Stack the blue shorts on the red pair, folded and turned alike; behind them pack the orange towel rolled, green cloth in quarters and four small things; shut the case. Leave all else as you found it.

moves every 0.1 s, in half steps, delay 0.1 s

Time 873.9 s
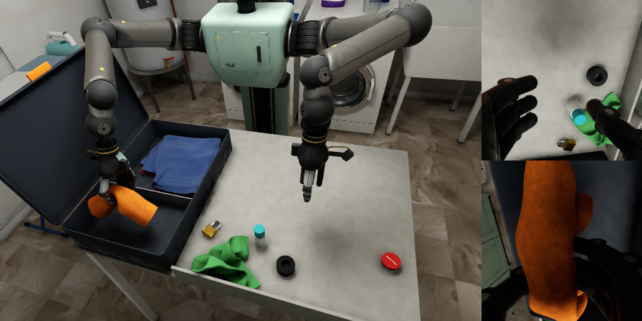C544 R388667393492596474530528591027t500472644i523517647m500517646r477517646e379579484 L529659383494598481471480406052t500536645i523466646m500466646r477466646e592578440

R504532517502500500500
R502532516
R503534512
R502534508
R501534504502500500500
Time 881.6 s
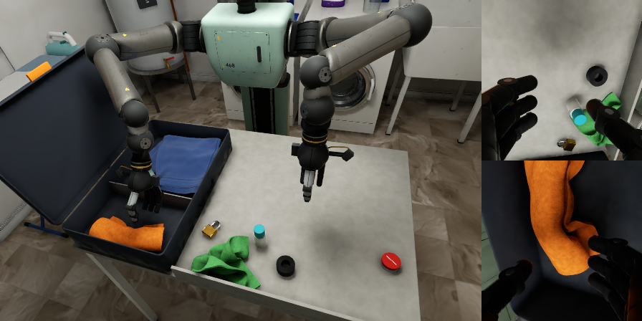C544 R404684388485588455528547584059t500460645i523536646m500536647r477536647e378591479 L529659383494598481471480406052t500536645i523466646m500466646r477466646e592578440

R515532509490500502500t500503500i500498500m500498500r500498500
R514534507490498502500t500501500i500501500m500501500r500501500e502518493
R510534506492498502500t500500501i500500499
R508534506494500501500t500499500i500501500r500501500
R505536503
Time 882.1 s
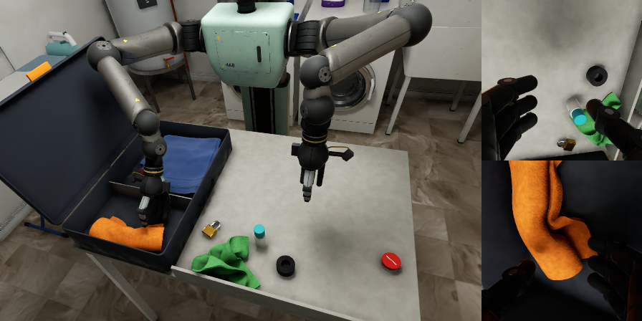C544 R407693389483584448526555579055t500463645i523536646m500535647r477536647e378596478 L529659383494598481471480406052t500536645i523466646m500466646r477466646e592578440

R502534501498500500500
R500520502
hold
hold
Rt500501500
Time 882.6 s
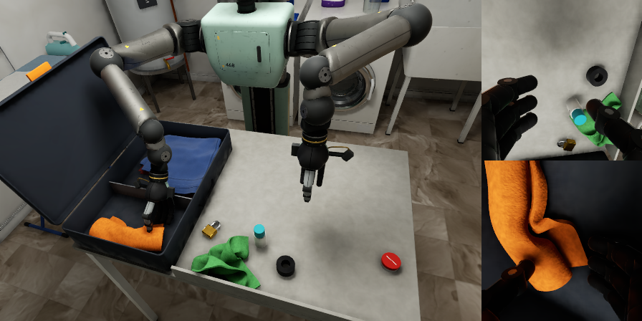C544 R408700390483583446526556578056t500462645i523536647m500536647r477536647e379601477 L529659383494598481471480406052t500536645i523466646m500466646r477466646e592578440

R500498500
R498500492
R498500484
R497500482
R499500480
R499500482
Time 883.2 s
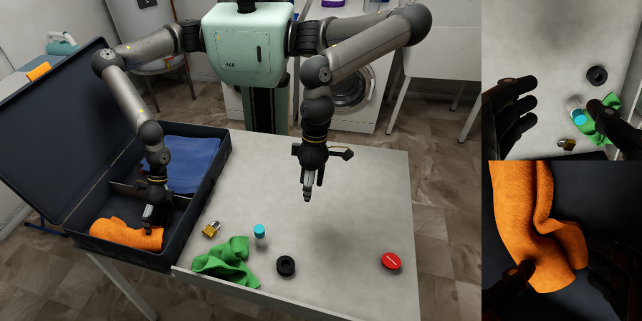C544 R408700387483583446526556578056t500462645i523536646m500536647r477536647e380601476 L529659383494598481471480406052t500536645i523466646m500466646r477466646e592578440

R497500482
R497500480
R499500480
R499500482
R499498482r500501500
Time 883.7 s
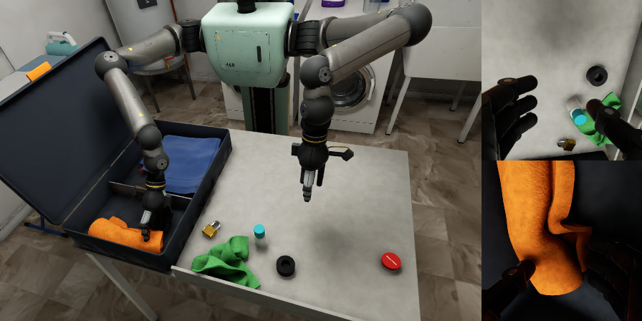C544 R408700381483583447526556579056t500462645i523536646m500536647r477536647e383603473 L529659383494598481471480406052t500536645i523466646m500466646r477466646e592578440

R499498480
R499498482
R499498490
hold
hold
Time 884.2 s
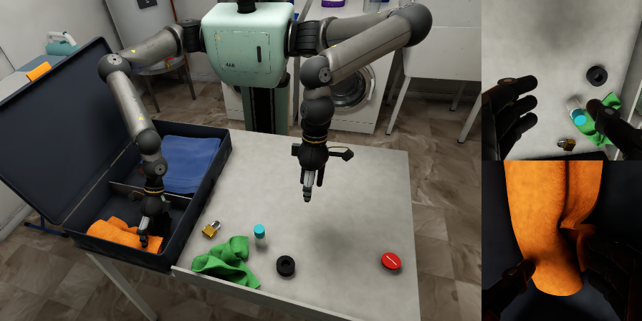C544 R408700376483583447526556579056t500462645i523536647m500536647r477536646e386604471 L529659383494598481471480406052t500536645i523466646m500466646r477466646e592578440

hold
R502480514502500500500
R505460526506500499500e496468507
R503448526512500497500
R500446523517500496500
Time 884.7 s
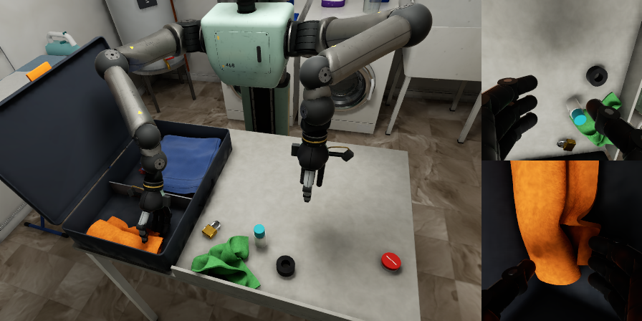C544 R408695379483584449526554580056t500462645i523536647m500536647r477536646e385600472 L529659383494598481471480406052t500536645i523466646m500466646r477466646e592578440

R498446517519500493500
R500446515519502493500
R501446512517502494500
R503444512517500496500
R504444509515500496500
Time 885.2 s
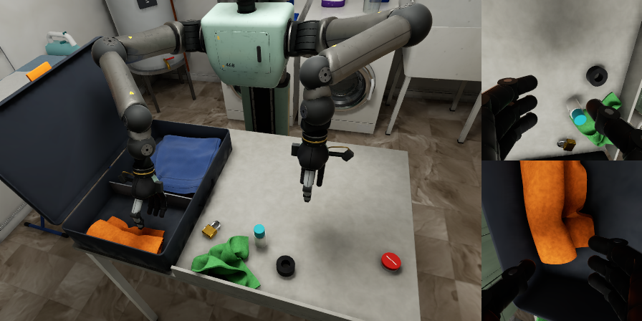C544 R409681383488592463529538588056t500462645i523536647m500536647r477536646e386591473 L529659383494598481471480406052t500536645i523466646m500466646r477466646e592578440

R506444509515500496500
R504446507515500496500
R505448505513500495500
R505468505507500496500
R501488504
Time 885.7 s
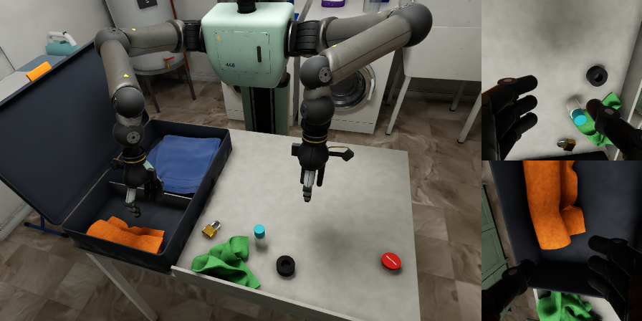C544 R411667385493597476531526592056t500462645i523536647m500536647r477536646e392584472 L529659383494598481471480406052t500536645i523466646m500466646r477466646e592578440

hold
hold
hold
hold
R502496510 L492502502502484500500t500497500i500503500m500503500r500503500
R504494517502500500500 L484506500502468501500t500495500
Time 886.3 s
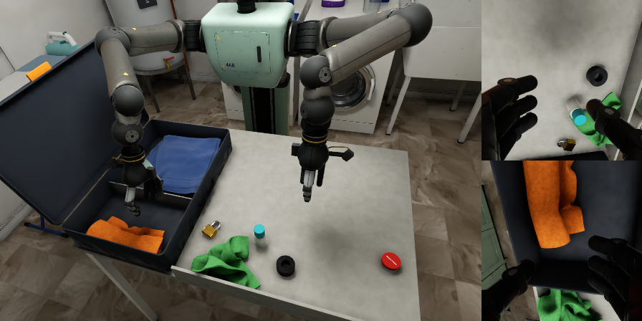C544 R411667385493597476530525592056t500462645i523536647m500536647r477536646e393584471 L529659383495598481472480406052t500536645i523466646m500466646r477466646e592578440

R504492522 L477508500502462501500t500499500i500501500m500501500r500501500e459484484
R505494521 L477506500502462500500t500497500i500501500m500502500r500502500e455478487
R505494521 L477504500502462500500t500490498i500505499m500506499r500506499
R506494523502500500500 L479506499504462501500t500498500i500501500m500501500r500501500
R507492521e499490504 L479506499504462501500t500501500
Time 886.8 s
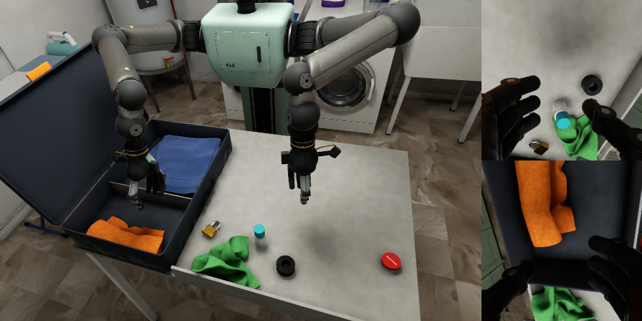C544 R412666390493597477531524592056t500462645i523536647m500536647r477536646e390582474 L523661383500599483507483402041t500529644i523470646m500471646r477471646e583575437

R509492518 L479508499502462501500
R507494521 L479508499502462501500e455490487
R505496521502500500500 L479506499504462501500e454486491
R505494521 L477504500504462501500
R505494521 L479508499502464500500
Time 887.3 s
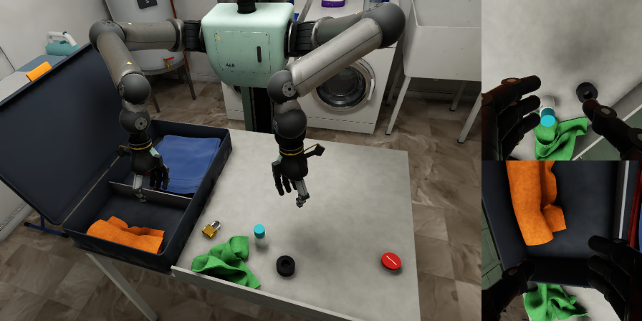C544 R414664395493597478530523592056t500462645i523536647m500536647r477536646e388580476 L518664382504599488541487410044t500532644i523469646m500469646r477470646e573573433

R507494519 L479508499502462500500e461506485
R507494521502500500500 L479508499502462501500e458496490
R505494521 L479506499503464503500e465498492
R507494521 L479506499503462503500e473508491
R507494519 L479506499501462506500e479514489
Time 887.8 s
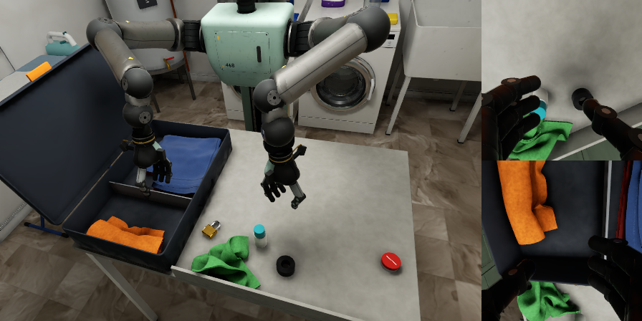C544 R416663400493598479531522593056t500462645i523536647m500536647r477536646e386579478 L512666381506600493570491429045t500532644i523469646m500469646r477470646e564574431

R507496519e501488506 L479506499501462506500
R507496519502500500500e504484507 L480506501501462506500
R505494519e503486505 L480506501501464504500
R505496519e499492504 L480506501501464504500
R505496519 L477506500500462506500e480502495
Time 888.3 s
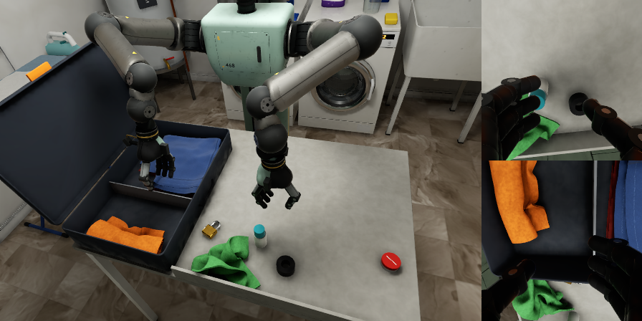C544 R418662404493598480531521593056t500462645i523536647m500536647r477536646e386575480 L506668380504600497591495458045t500532644i523469646m500469646r477470646e560577428

R507496519 L479508499500462506500e483502496
R507494519 L479506499501464506500
R507494521502500500500 L479506499501464506500
R507496521 L479508499501462506500
R507496521 L479508499501462506500
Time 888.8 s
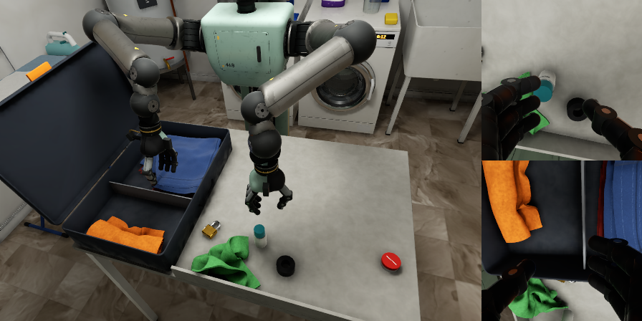C544 R420661409493598480531521593056t500462645i523536647m500536647r477536646e384574482 L500671380499600499600501492045t500532644i523469646m500469646r477470646e557579427

R507496521 L477508500501462506500
R508496523 L477508500500462506500
R506496523 L477510500499462504500
R508494523e498492507 L477510498499462504500
R508496523e502486508 L477512500497464503500
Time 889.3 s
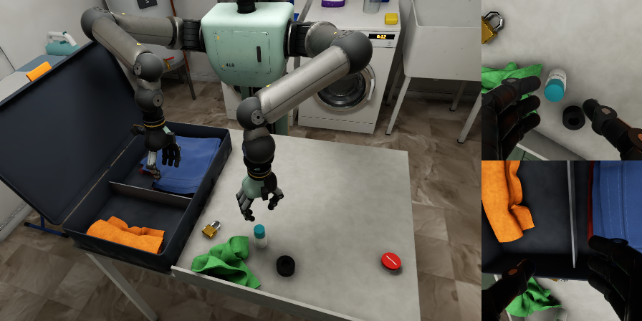C544 R421661414493598480531521593056t500462645i523536647m500536647r477536646e382573485 L494674379495600498596505529045t500532644i523469646m500469646r477470646e555584425

R508496525e502484510 L477512500497464503500
R507496527e501486510 L477514500497462503500
R507496527501500498500e498492509 L477514498497462503500
R509496527 L476514496497462503500
R509496527 L476516496497462503500
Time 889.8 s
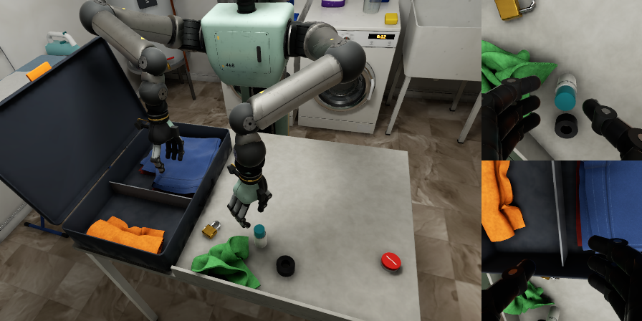C544 R424660420494598481531520593056t500462645i523536647m500536647r477536646e382569488 L487678378494600494580508560045t500532644i523469646m500469646r477470646e552589423

R509498527 L475516498497464503500e476514496
R509498529 L477518498497464503500
R507496527 L479514497497466503500
R504498517 L487508499499478502500
L496502501
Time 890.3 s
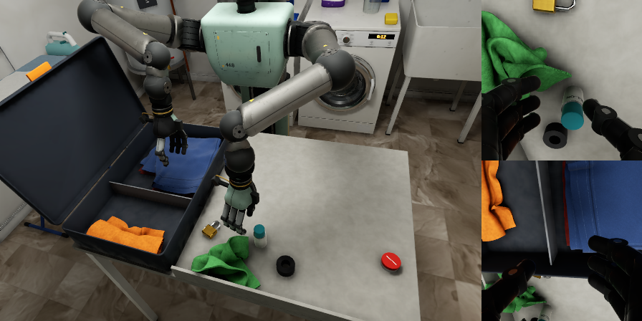C544 R425659427494598481531520593056t500462645i523536647m500536647r477536646e379568491 L481682376494599490556512582045t500532644i523469646m500469646r477470646e546593422

R502498501
hold
hold
hold
L503496503
L505496503
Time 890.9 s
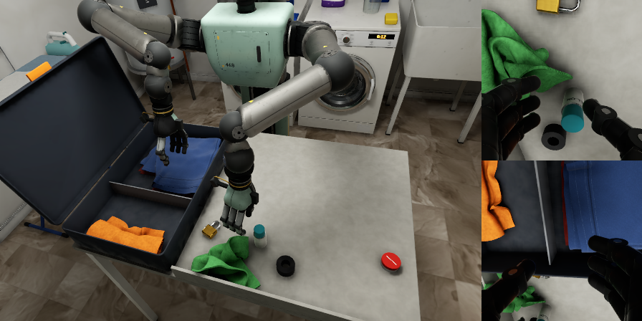C544 R426659427494598481531520593056t500462645i523536647m500536647r477536646e379568491 L481682376494599490555512583045t500532644i523469646m500469646r477470646e546594422

hold
hold
hold
L500514500
L498530499
L498536499
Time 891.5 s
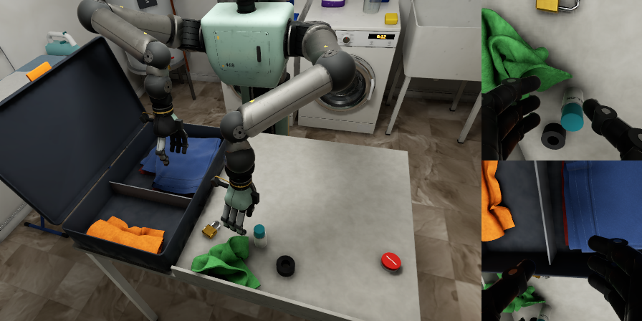C544 R426659427494598481531520593056t500462645i523536647m500536647r477536646e379568491 L481683376494599490555512583045t500532644i523469646m500469646r477470646e546594422

L498534499
L498534500
L500534502
L500534500
L500536502
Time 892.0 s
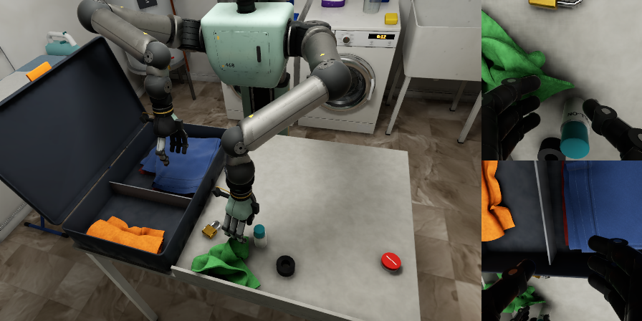C544 R426659427494598481531520593056t500462645i523536647m500536647r477536646e379568491 L481693375494599490555512583045t500532644i523469646m500469646r477470646e545600421

L500534502e487516499
L502534501
L500532502
L501532504
L502520501
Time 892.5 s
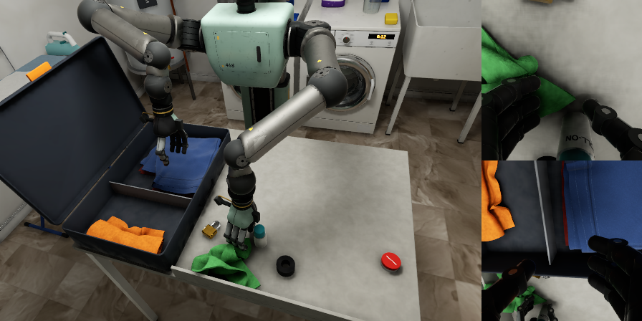C544 R426659427494598481531520593056t500462645i523536647m500536647r477536646e379568491 L480703375494599490555512583045t500532644i523469646m500469646r477470646e543605421

hold
L503502503
hold
hold
L500502500t500499500i500501500m500501500r500501500
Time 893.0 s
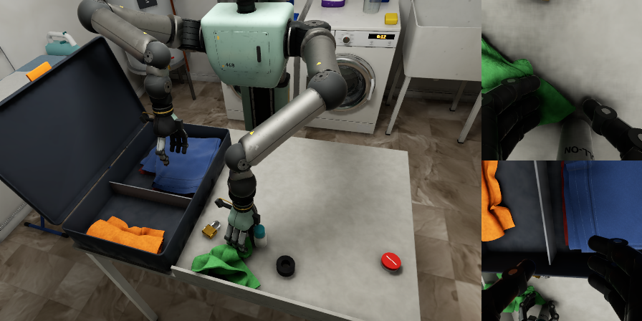C544 R426659427494598481531520593056t500462645i523536647m500536647r477536646e379568491 L480705375493599489555513583045t500532644i523469646m500469646r477470646e543607421

L500502498t500496500i500504500m500505500r500504500
L499502496r500504500
L497502497t500496500i500504500r500504500
L497502497t500496500i500504500m500504500r500504500
L499502496t500496501i500504501m500504501r500504501
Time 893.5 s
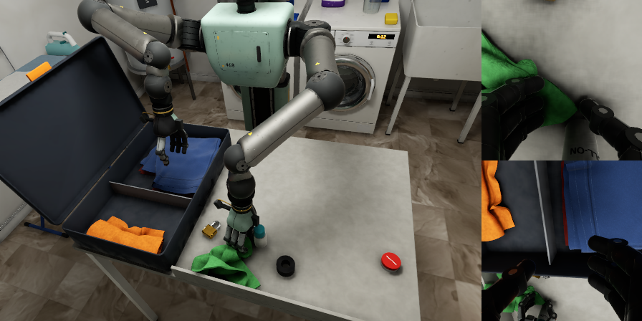C544 R426659427494598481531520593056t500462645i523536647m500536647r477536646e379568491 L480705374493599489555513583037t500528644i523474646m500474646r477474646e542607421

L499502496t500496501i500504501m500503501r500504501
L497502497t500496501i500504501m500503501r500504501
L499502496t500495500i500505500m500504500r500505500
L499502496t500494500i500505500m500504501r500505500
L497502497t500494500i500505500m500503501r500505500
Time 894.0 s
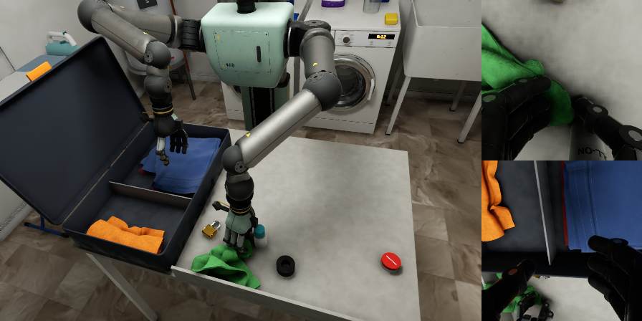C544 R426659427494598481531520593056t500462645i523536647m500536647r477536646e379568491 L479705372493599489555513583024t500522645i523481647m500480646r477481647e540607421

L498502499t500494500i500505500m500503501r500505500
L500504498t500494499i500505500m500504500r500504500
L500504498t500494499i500505500m500504500r500504500
L498502499t500495500i500505500m500504501r500504500
L500502498t500495500i500504500r500504500
